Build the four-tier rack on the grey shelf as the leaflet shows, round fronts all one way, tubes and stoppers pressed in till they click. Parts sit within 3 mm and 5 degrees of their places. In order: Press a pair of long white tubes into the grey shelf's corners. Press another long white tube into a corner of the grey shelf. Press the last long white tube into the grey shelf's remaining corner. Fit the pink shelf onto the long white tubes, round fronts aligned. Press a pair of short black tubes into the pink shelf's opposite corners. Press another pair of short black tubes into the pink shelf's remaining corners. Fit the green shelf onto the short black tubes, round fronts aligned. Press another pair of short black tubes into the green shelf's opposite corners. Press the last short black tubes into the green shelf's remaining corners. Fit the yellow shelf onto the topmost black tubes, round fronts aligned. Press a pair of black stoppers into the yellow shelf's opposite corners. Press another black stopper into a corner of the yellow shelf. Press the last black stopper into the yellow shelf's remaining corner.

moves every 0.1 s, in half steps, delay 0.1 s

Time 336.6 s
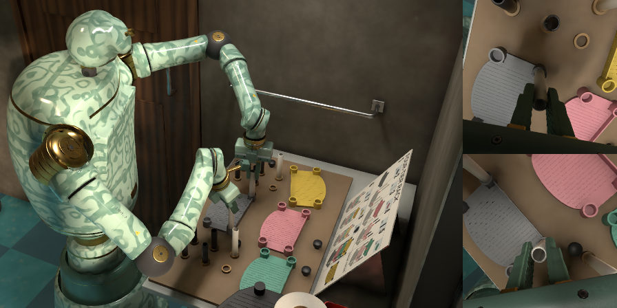C535 R504746533530593522561499421017e457717460 L518747572500600499598500478017e490660631

hold
hold
hold
hold
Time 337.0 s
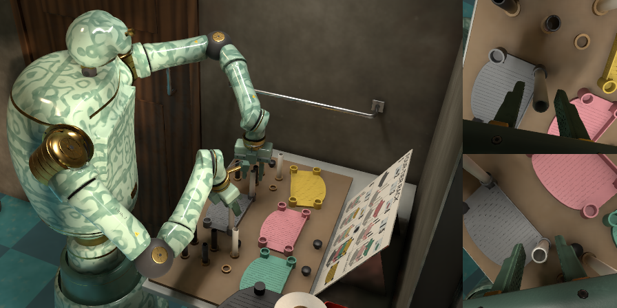C535 R504746533530593523561500421040e456717460 L518748572500600500598500478040e490660631

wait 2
R497480501 L500476500
R498458499 L500454500
R500446494498502499500 L497444508501504498500
R501448485497506503500 L497446516503510499500
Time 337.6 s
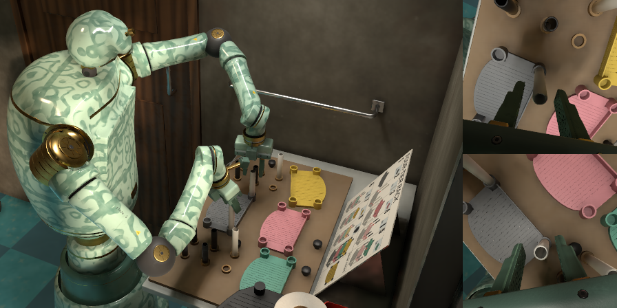C535 R504742533530592523561500421040e458715459 L518743572500600500598500478040e490657631

R502466475495514509500 L497464522506518500500
R502486465491520514500 L498484529509526499500
R502498463490524516500 L500496532510530497500
R502500463490524516500 L498498531510532497500
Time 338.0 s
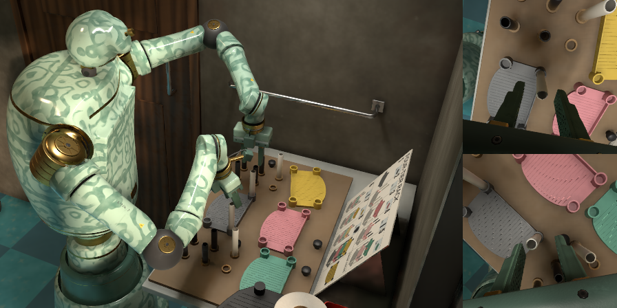C535 R504734528527595516553500415040e463707457 L518735577502600504594500465040e487652635

R500500464492524518500e512474491 L497500533510532497500
R500500464492526518500 L498504531508532494500
R500504464494526517500 L498508531508530494500
R500506464494524517500 L498510529508530494500
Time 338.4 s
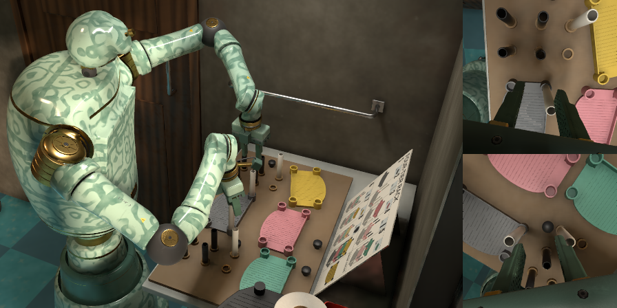C535 R505735520516599506535500406040e466700454 L517735584507599509582500443040e486653640

R499510466496524518500 L499512527506530494500
R500512468496524518500 L498514529506530494500
R499518472498516512500 L498516531506524494500
R500522481500508506500 L498514531504516495500
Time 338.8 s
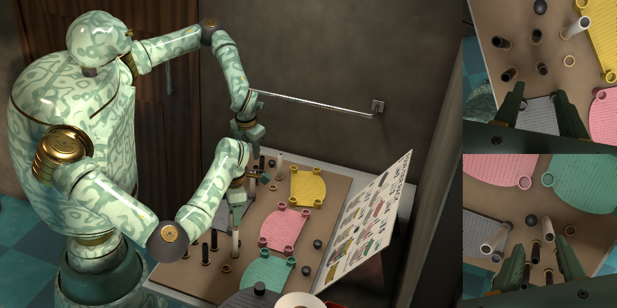C535 R505737512503600500517500401040e466696452 L517738590514598512567500425040e483655645

R500516489 L498508518503508499500
hold
R498500499498500499500 L498500499500500500500
hold
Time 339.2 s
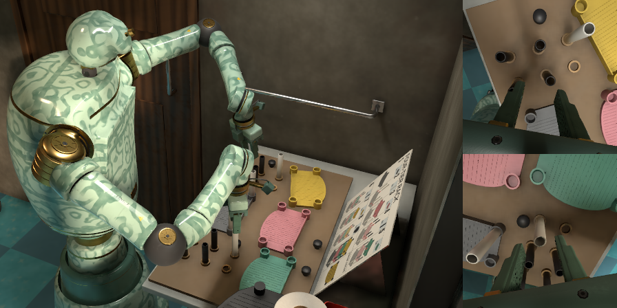C535 R505740510500600500513500401040e465697451 L517740594517598513561500421040e482657648

hold
R500500500
hold
R500506500
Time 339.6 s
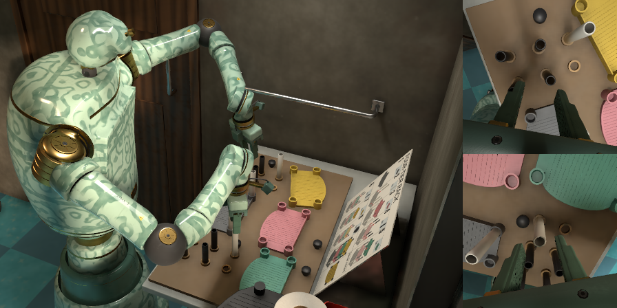C535 R505740510501600499513499401040e465697451 L517740594517598512561500421040e482657649

R499518502
R499528502e491528507
R500534500
R500532500
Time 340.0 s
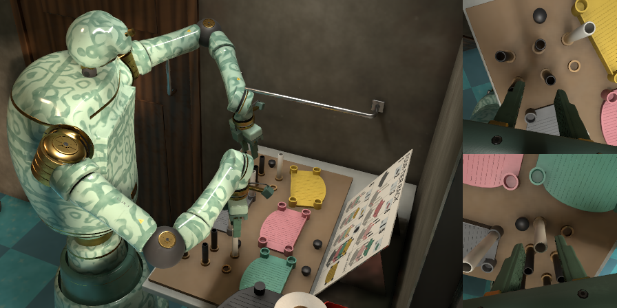C535 R505745510500600499513499401040e464700452 L517740594517598512561500421040e482657649

R498524499
R498514499
hold
hold
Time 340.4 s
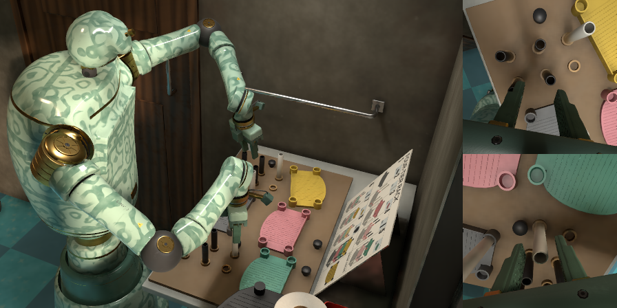C535 R505750510501600499513499401040e462704452 L517740594517598512561500421040e482657649

R499498502502500501460
hold
hold
hold
